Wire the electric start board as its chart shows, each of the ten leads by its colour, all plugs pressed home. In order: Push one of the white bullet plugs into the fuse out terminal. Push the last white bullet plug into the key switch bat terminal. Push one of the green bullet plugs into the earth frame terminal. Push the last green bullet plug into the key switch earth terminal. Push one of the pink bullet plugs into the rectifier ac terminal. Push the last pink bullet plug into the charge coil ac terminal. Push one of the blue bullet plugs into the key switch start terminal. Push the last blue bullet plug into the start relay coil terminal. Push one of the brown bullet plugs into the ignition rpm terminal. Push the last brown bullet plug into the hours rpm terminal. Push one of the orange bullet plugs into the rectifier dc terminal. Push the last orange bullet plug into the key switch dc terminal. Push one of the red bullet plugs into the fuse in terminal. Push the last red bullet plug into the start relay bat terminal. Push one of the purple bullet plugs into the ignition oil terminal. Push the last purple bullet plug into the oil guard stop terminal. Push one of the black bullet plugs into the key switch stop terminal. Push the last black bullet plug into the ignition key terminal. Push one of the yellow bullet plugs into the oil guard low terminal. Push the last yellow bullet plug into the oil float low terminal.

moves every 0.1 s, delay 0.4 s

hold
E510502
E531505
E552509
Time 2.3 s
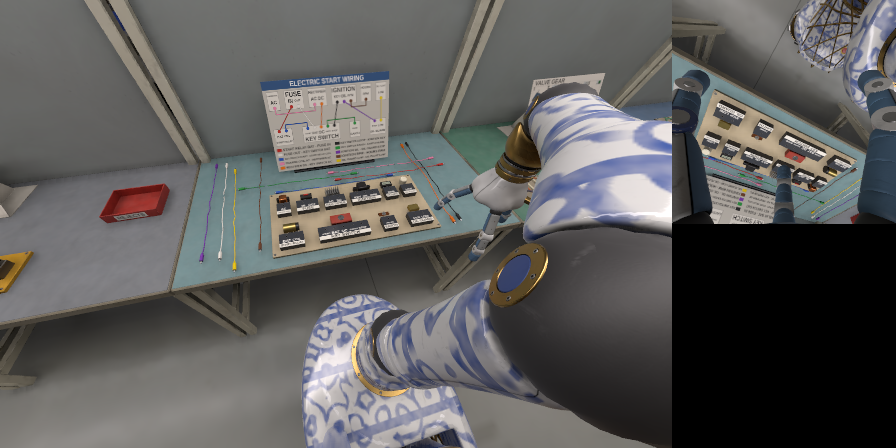C552 R574596328500600499403500475142t500418647i571541647m429541647e532526258 E486552

E557510
E542508
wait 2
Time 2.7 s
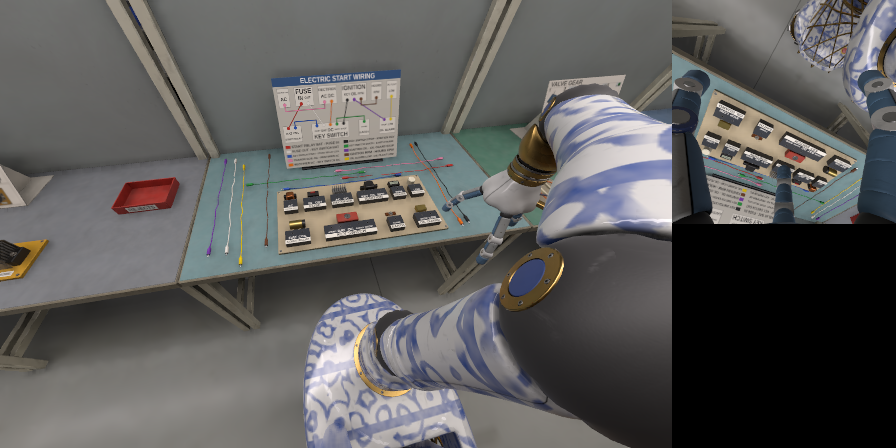C553 R583596320500600500401500485142t500418647i571541647m429541647e535526255 E492553

hold
hold
hold
hold
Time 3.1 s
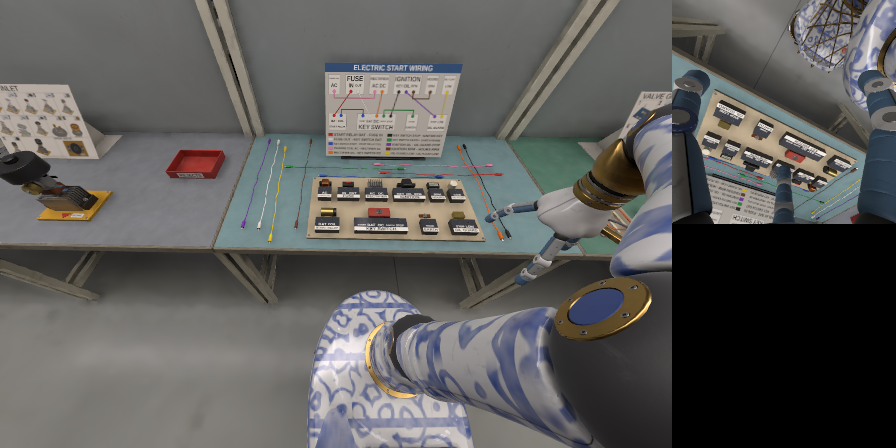C555 R595595307500600500400500499142t500418647i571541647m429541647e538525250 E500555

R500499500
R500495500e500495500
R500487500e500487500
R500480500e500481500
R500475500e500479500
R500474500e500479500
R500478500e500479500
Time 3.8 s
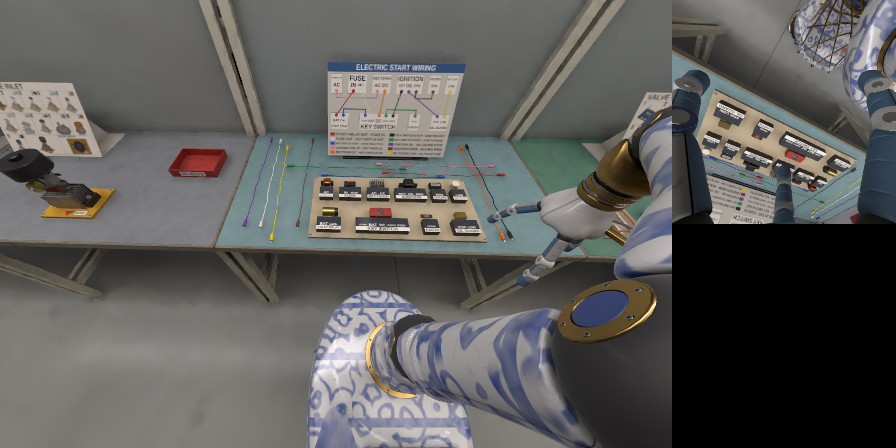C555 R595595307500600500400500499142t500418647i571541647m429541647e538525250 E500555

R500480500e500479500
R500482500e500479500
R500487500e500480501
R500494500
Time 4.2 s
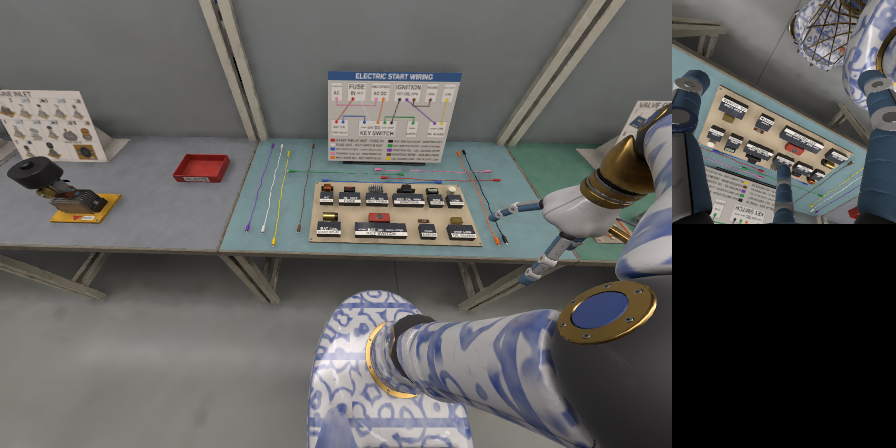C555 R595594307500600500400500499142t500418647i571541647m429541647e538524250 E500555

hold
hold
hold
hold
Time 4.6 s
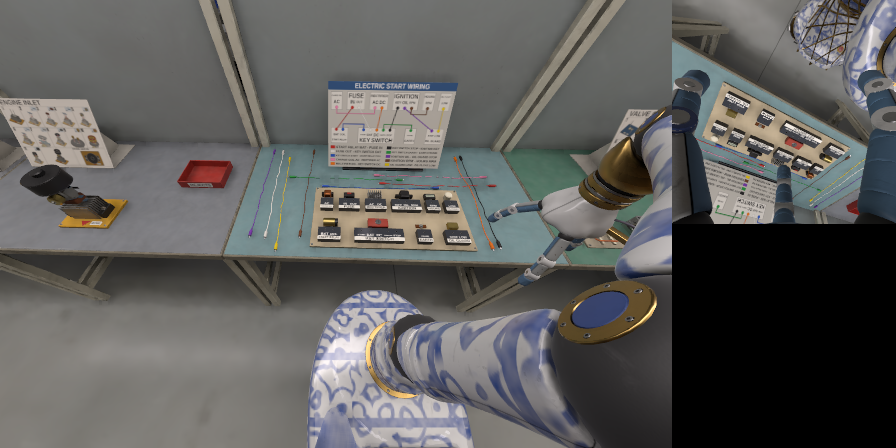C555 R595596307500600500400500499142t500418647i571541647m429541647e538525250 E500555

Rt500501499i498499499m502499499
Rt500511503i487492504m513492504
Rt500530508i480488506m520488506
Rt500530506i480488504m520488504
Rt500530503i479488502m521488502
Rt500530499i479488500m521488500
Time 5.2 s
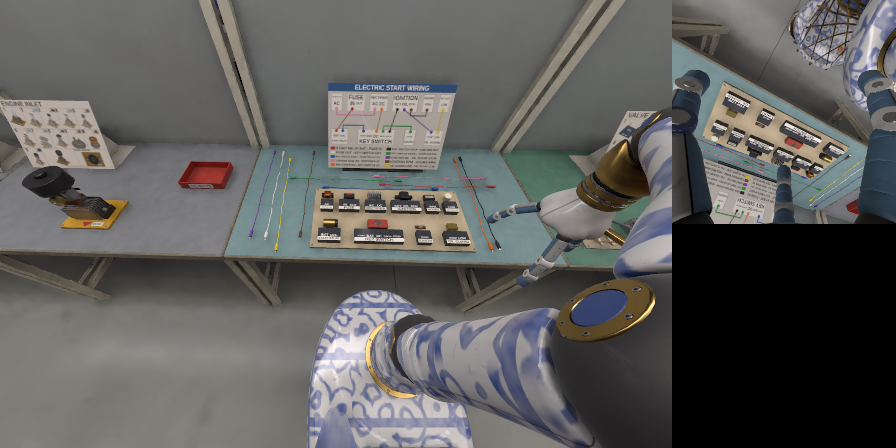C555 R595595307500600500400500499139t500421647i567539647m433539647e538525250 E500555

Rt500530497i480489499m520489499
Rt500528494i480489497m520489497
Rt500521494i482490496m518490496
Ri484491496m516491496
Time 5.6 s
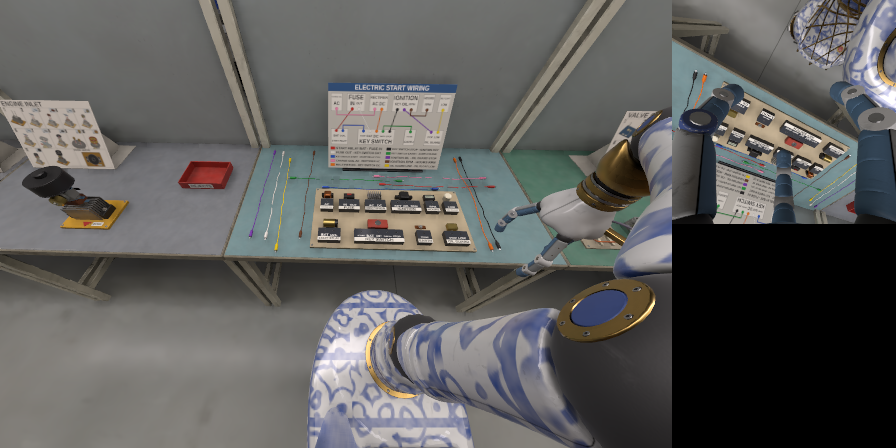C555 R595595307500600500400500499082t500456654i544525652m456525652e538525250 E500555

Ri488493497m512493497
hold
hold
B502505500
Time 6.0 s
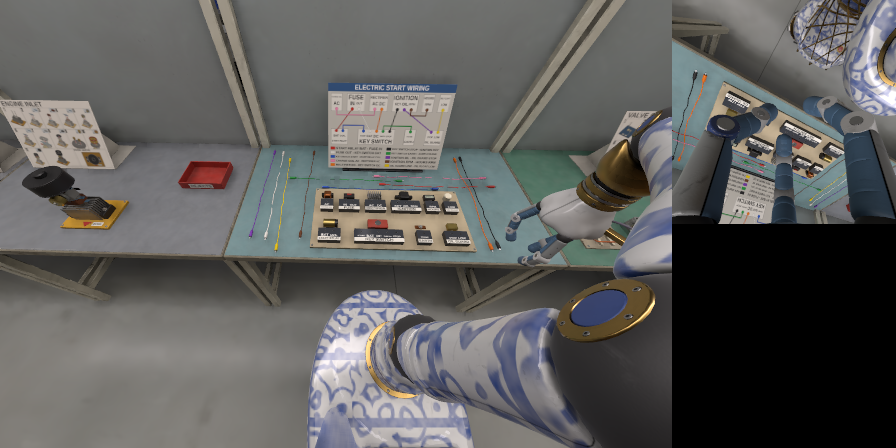C555 R595595307500600500400500499023t500489648i521512649m479512649e538525250 E500555

B506513500
B511522500
B515531500
B519538500
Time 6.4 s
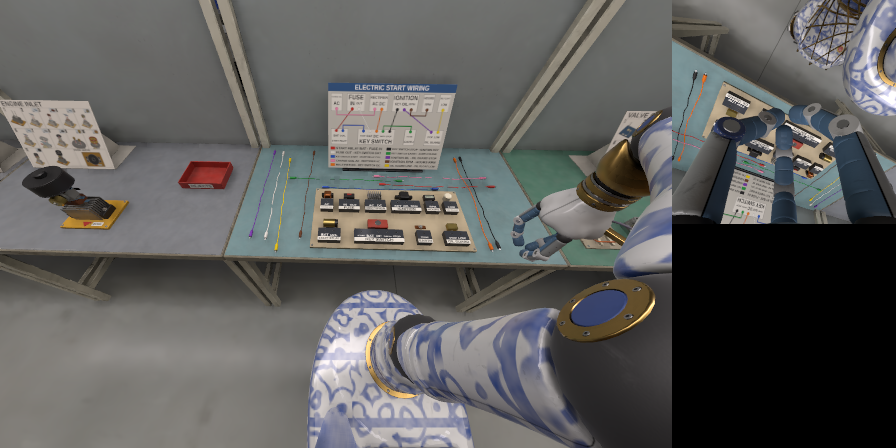C555 R595596307499600500400499499007t500492647i512507646m488507646e537525250 E500555

B522545500
B526552500
B528557500
B529560500
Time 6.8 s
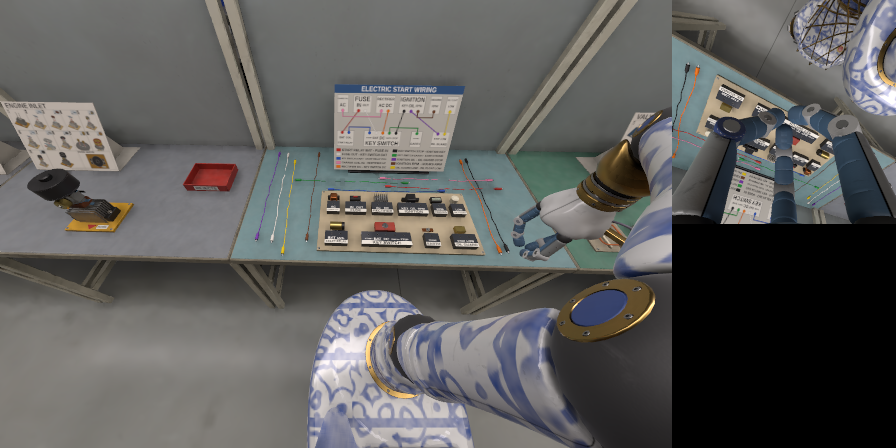C555 R595596307499600500400499499007t500492647i511507646m489507646e535525251 E500555

B530563500
B531562500
B530560499
B529558499
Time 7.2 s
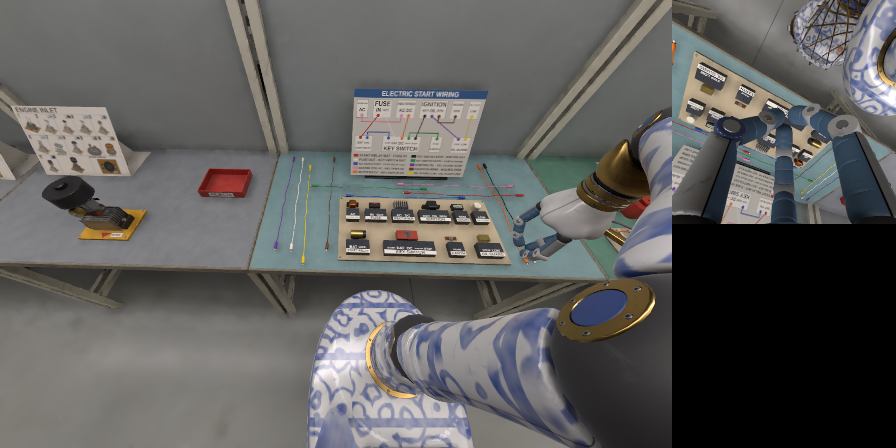C555 R595595307500600500400500499007t500492647i511507646m489507646e534525252 E500555

B526555500
B524549500
B521542500
B517535500
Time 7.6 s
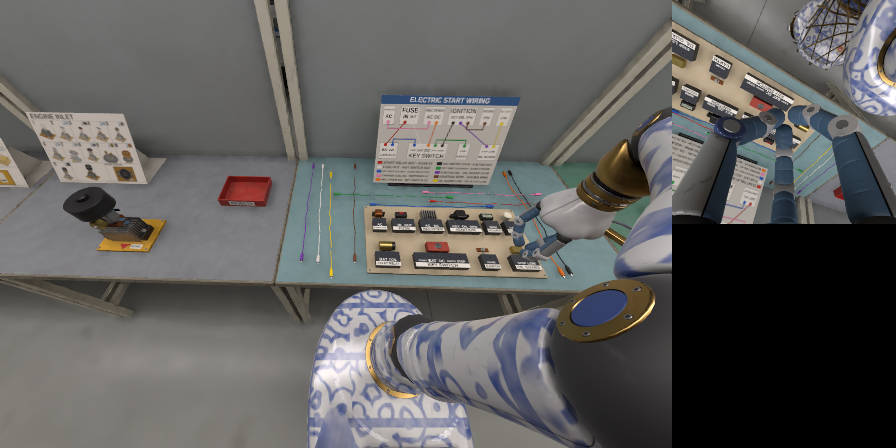C555 R595595307500600500400500499007t500492647i511507646m489507646e534525251 E500555

B512526500
B509518500
B505509500
hold
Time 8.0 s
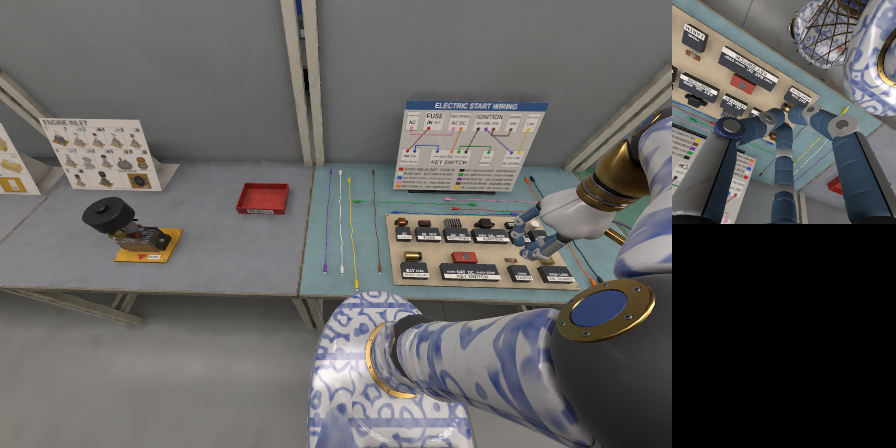C555 R595595307500600499400500499007t500492647i511507646m489507646e537525250 E500555

hold
hold
hold
hold
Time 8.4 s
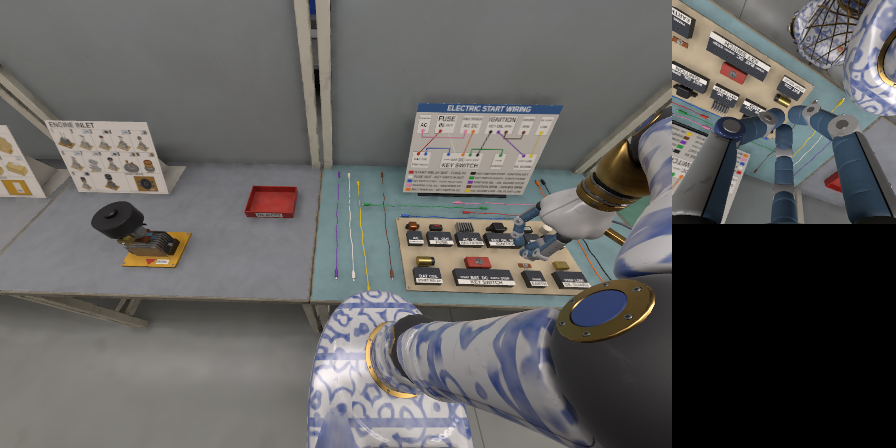C555 R595595307500600499400500499007t500492647i511507646m489507646e538525250 E500555

hold
R508503515
R514507533501499499500
R510514552502496496500
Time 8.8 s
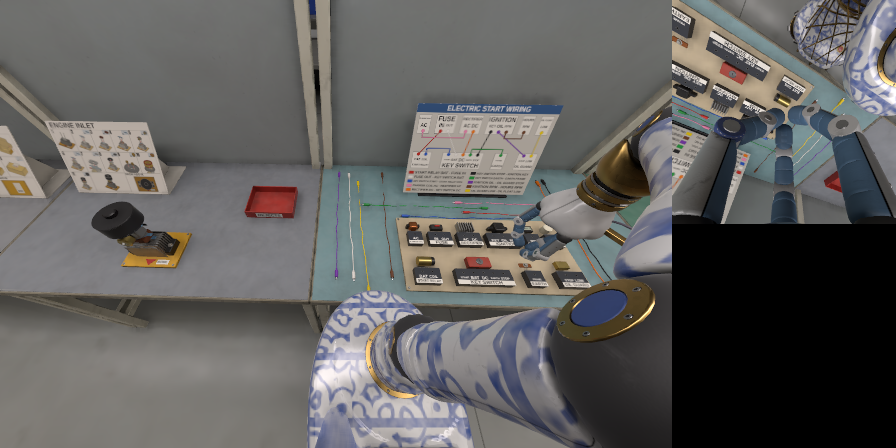C555 R595595307500600500400500499007t500492647i511507646m489507646e538525250 E500555

R500519565504492494500
R489522576506489491500
R480525582507487489500
R467526570507485488500
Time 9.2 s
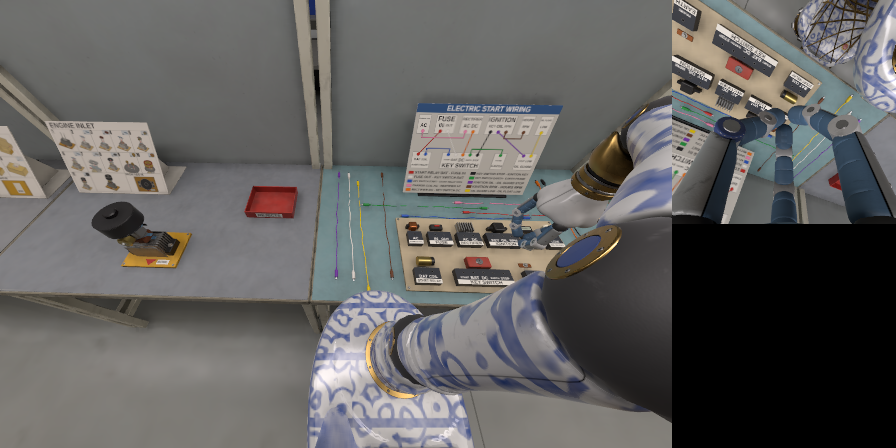C555 R598600323503600501400503495007t500492647i511507646m489507646e540524262 E500555

R455526556507483488500
R452525546508482489500
R452526543508481489500
R455526537507481490500
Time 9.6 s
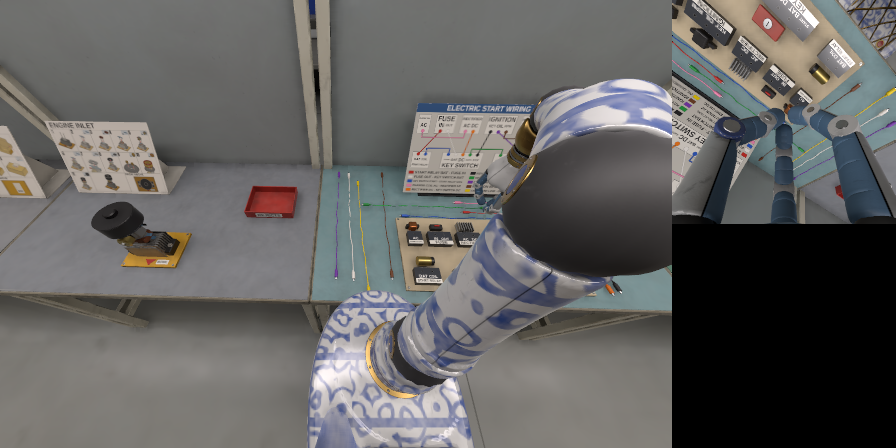C555 R589611354516598510405518476007t500492647i511507646m489507646e541526278 E500555

R457525530507480492500
R461525529507479494500
R465526530507478495500
R467527531507478495500
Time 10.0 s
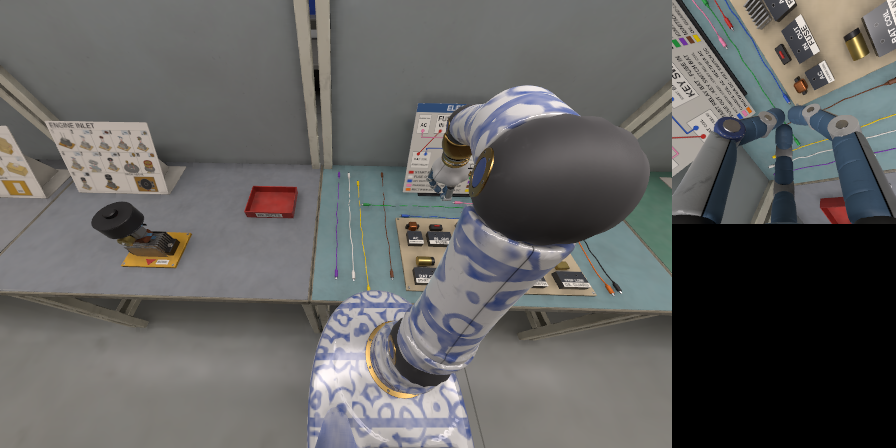C555 R572620370526594523416534457007t500492647i511507646m489507646e537527284 E500555

R468526530508478496500
R468526531508478496500
R470526534508478496500
R471525538508478496500
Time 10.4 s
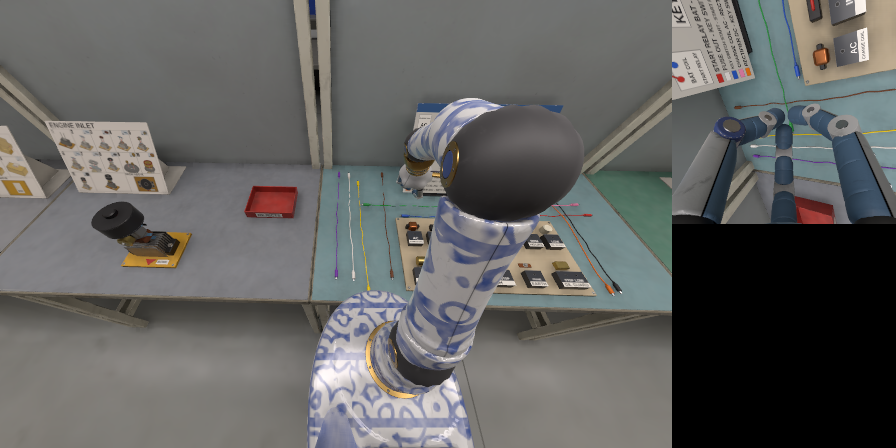C555 R555633385523588541439546436007t500492647i511507646m489507646e533529292 E500555

R471525541509479496500
R471526543510480496500
R471526545510481496500
R472526547510482496500
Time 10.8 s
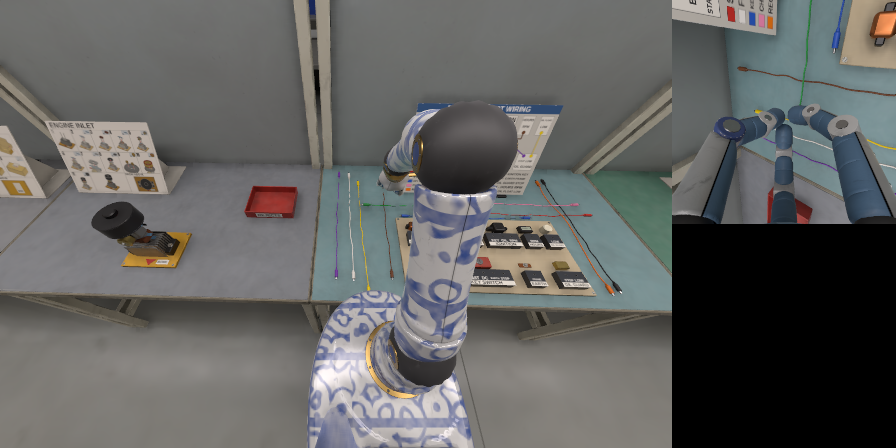C555 R544642398514583554461555426007t500492647i511507646m489507646e530535304 E500555

R472526548511483496500e484538536
R471526548511484496500
R471526548510486496500
R472528547509488496500
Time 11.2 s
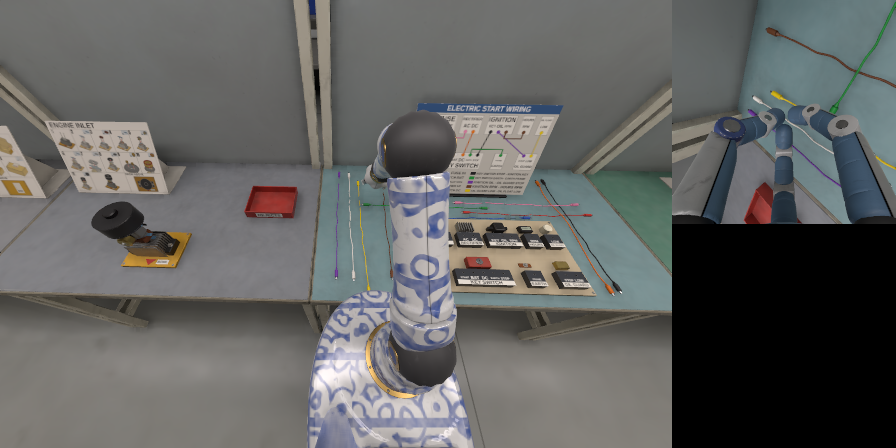C555 R530655420501574568487567427007t500492647i511507646m489507646e524547320 E500555

R475529543508490496500
R482530531506493498500
R489529516504496499500
R495521506
